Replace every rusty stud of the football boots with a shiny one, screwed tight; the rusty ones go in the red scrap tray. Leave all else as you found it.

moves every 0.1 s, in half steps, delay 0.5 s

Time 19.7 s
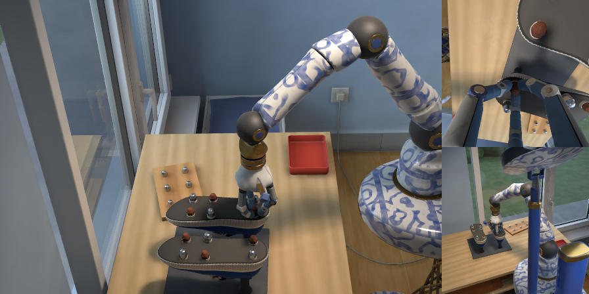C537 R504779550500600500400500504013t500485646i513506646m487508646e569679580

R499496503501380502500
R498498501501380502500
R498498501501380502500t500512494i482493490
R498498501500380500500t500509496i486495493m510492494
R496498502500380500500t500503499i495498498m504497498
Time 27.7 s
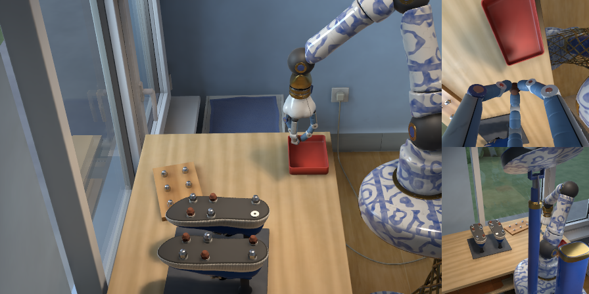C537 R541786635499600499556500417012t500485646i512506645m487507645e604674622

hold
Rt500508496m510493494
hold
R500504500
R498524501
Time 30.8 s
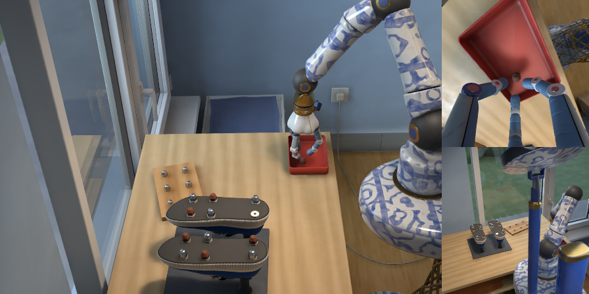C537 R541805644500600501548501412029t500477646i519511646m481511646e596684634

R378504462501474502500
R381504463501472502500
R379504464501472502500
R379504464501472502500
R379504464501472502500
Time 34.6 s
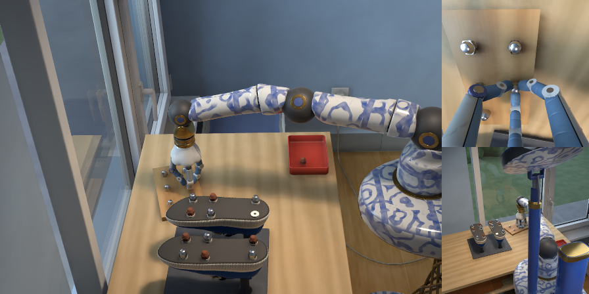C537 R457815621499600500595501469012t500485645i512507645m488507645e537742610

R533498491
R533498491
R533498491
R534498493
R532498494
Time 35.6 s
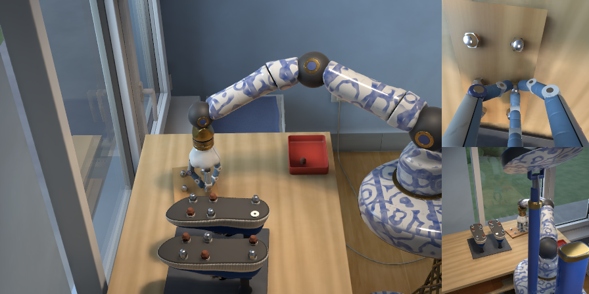C537 R471815618500600500595501469012t500485646i512507645m488507645e546724624

R510500498
R502498499
R500490500500500500500
R500478500
R502458495500494500500
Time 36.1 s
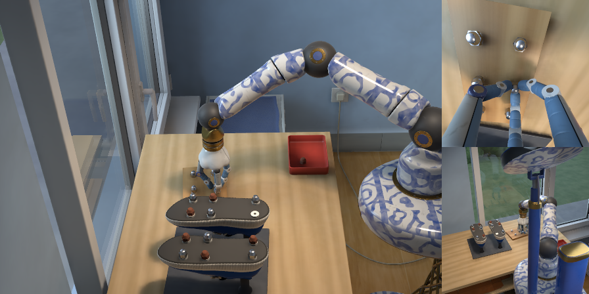C537 R478815616500600500595500469012t500485646i512507645m488507645e550719626

R505442487500488500500
R513428465500484500500
R522422443500484500500
R531418424500484500500
R534418413499484498500e524444476
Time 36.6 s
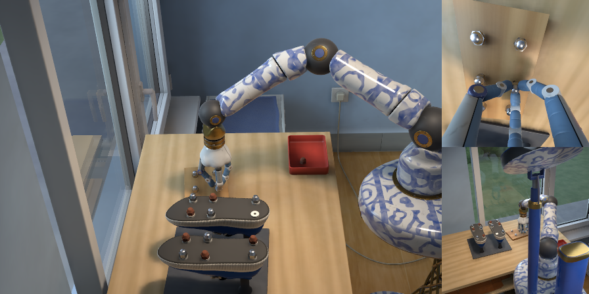C537 R478810615500600500595500470012t500485646i512507645m488507645e552715626

R535420411499484498500e522450472
R534422411499486498500e522454467
R535422409499486498500e521456464
R536426406499484498500e518460463
R540446397499484498500e511468462
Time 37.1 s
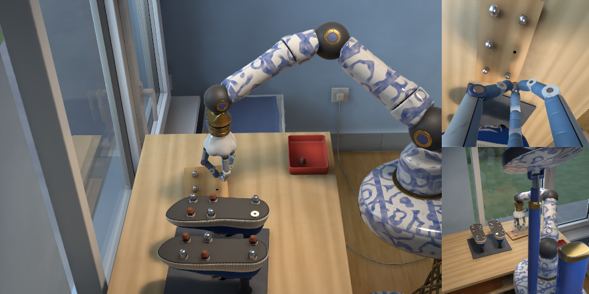C537 R485790599499600501599501484012t500485646i512507645m488507645e558700621

R542468392499484498500
R540484397497486499500
R536494406497486499500t500512494
R529502425499484498500
R521506446499486498500
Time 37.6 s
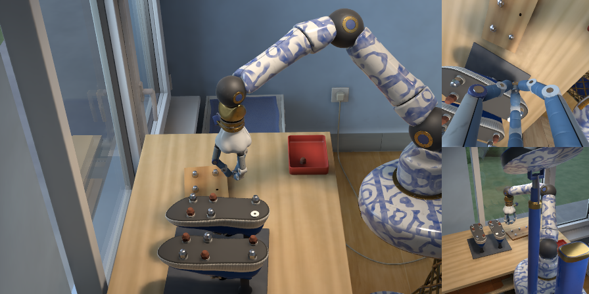C537 R493772578499600501600501497012t500485646i512507645m488507645e563690614

R514506469500490500500
R507502488
R501500497
R499500498497500499500
hold
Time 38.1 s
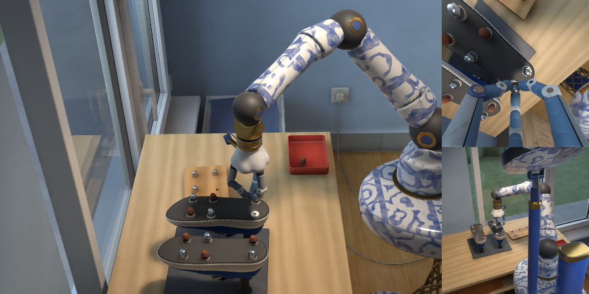C537 R502769553500600501599500511012t500485645i512507645m488507645e563686604

hold
hold
R500516500
R499532498
R499534498
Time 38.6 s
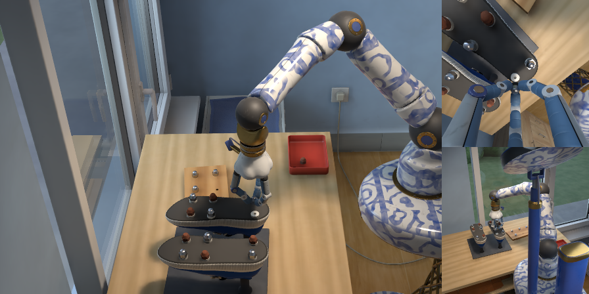C537 R504770550500600500599500514012t500485645i512507645m488507645e562686602

R502528499
R502518499
R500512500
R500508500
R500504500
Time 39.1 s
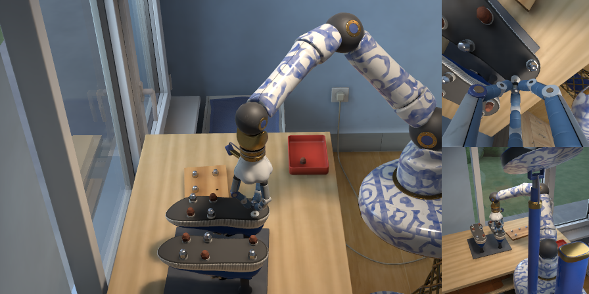C537 R503774550500600500599500514012t500485645i512507645m488507645e561688602

hold
hold
R500502500502546499500
R500502500502594499500
R500502500500612500500
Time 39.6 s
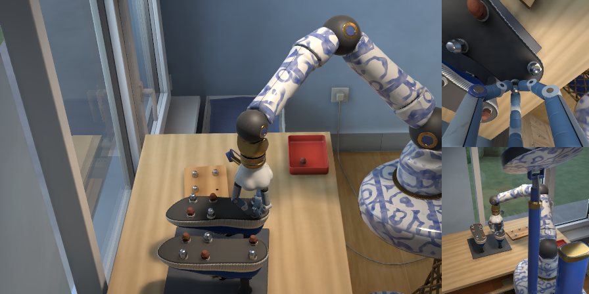C537 R504779550500600500599500514012t500486645i512507645m488507645e559689602

R499502503500614500500
R499502503500614500500
R500502500500614500500e510488475
R500502500499614498500
R500502500499614498500
R500502500500614500500
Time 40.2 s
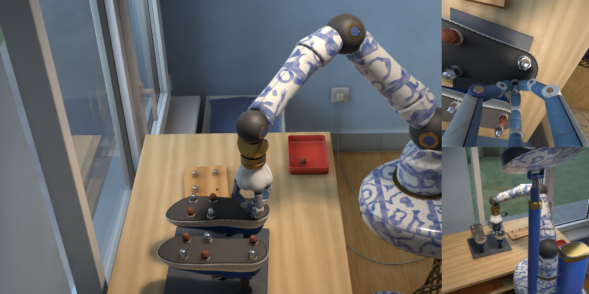C537 R504779550500600500588500452012t500486645i512507645m488507645e562685596

R500502500500614500500
R500502500499614498500
R500502500499614498500
R500502500500614500500
R500502500500612500500
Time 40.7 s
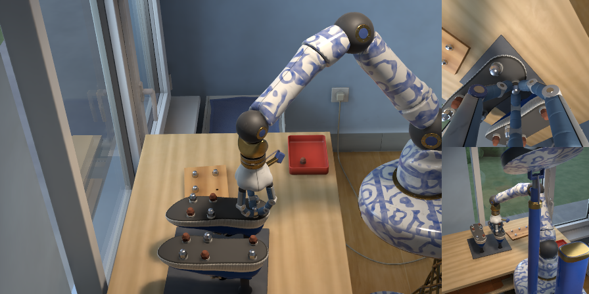C537 R504779550500600500512500401012t500486645i512507645m489508645e565682590

R500502500499614498500i486494492
R500502500499614498500
R500502500500614500500
R500502500500614500500
R500502500500614500500
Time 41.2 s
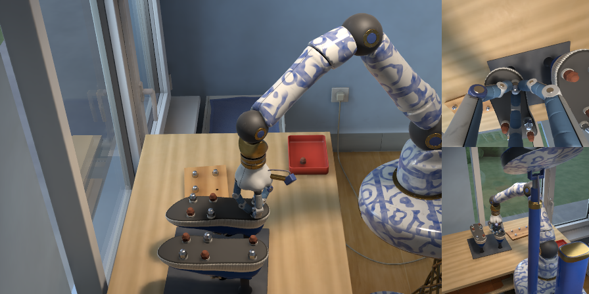C537 R504779550499600500414500449012t500486645i512507645m489508645e568679581

R498502501500614500500
R500502500500614500500e504500485
R500500500500614500500
R498498501500612500500
R498498501500614500500
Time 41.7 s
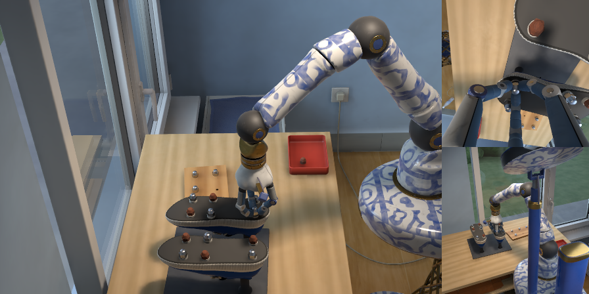C537 R504779550500600500414500550012t500486645i512508645m488507645e571678575

R498496501500614500500
R498496501500608500500
R500496500500566500500
R500496500501524502500
hold
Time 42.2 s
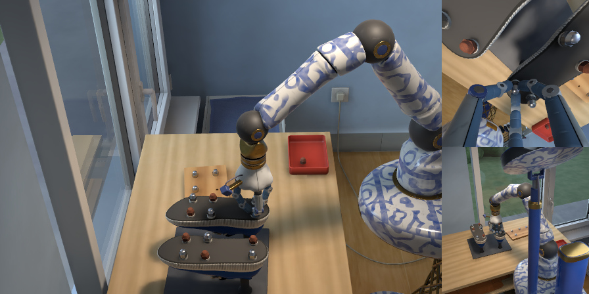C537 R504779550500600500490500600012t500486645i512508645m488507646e572678571

hold
Rt500508496i490494495m511493494
R498498501t500503499i497498499m504498499
Rt500499500i501500500m499500500
R500498500500492500500t500499500i501501500m499500500
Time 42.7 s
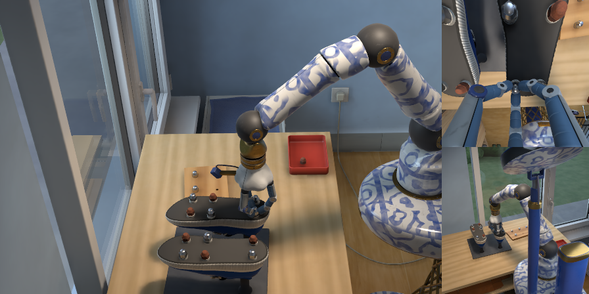C537 R504778550500600500559500581012t500486645i512508645m488508646e573678567

R501500502500452500500t500498499i501501499m499501499
R501500502500408500500t500498499i502501499m499501499
R501500502500384500500t500495500i504502500m496503499
R500500500500380500500t500494501i505502501m495503500
R500500500500382500500t500494501
R500498500502380499500t500497501i503501501
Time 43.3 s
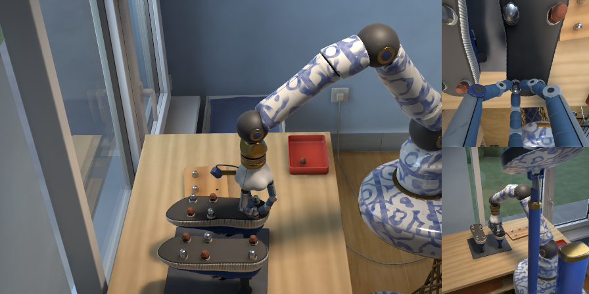C537 R504778550500600500546500589017t500484645i514509646m486508646e573677568

R500498500502382499500
R500496500500382500500
R500496500500382500500e490502531
R500498500500382500500
R500500500499382498500
